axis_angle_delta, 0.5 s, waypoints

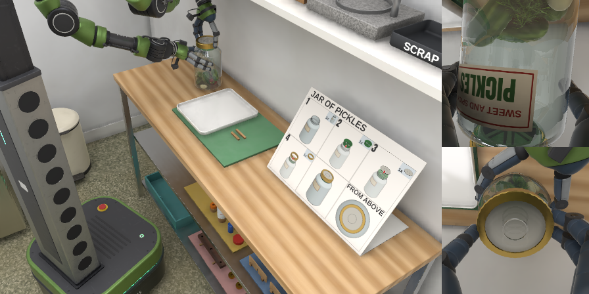R 653 -109 206, 0 0 -100, 20 98 0, 84, tips 0 -52 145, 12 49 146, -12 49 147. L 650 -105 122, 68 -61 -41, 67 74 0, 113, tips 0 64 146, 12 -65 147, -12 -66 147. Base. Camera -541 -1151 934, 60 49 -63, 63 -78 -1

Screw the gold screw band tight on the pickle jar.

right position: 0.1 0.1 0.1; rotation: -0.03 0.04 -1.00 9.5; gripper: 9.3; thumb: 0.0 -0.4 0.0; index: 0.0 0.5 0.0; middle: 0.0 0.5 0.0
left position: 0.0 -0.1 0.1; rotation: 0.95 -0.29 0.11 0.6; gripper: 9.8; thumb: 0.0 -3.4 0.2; index: 0.0 3.0 0.2; middle: 0.0 3.1 0.3
base: 0.0 0.0 0.0
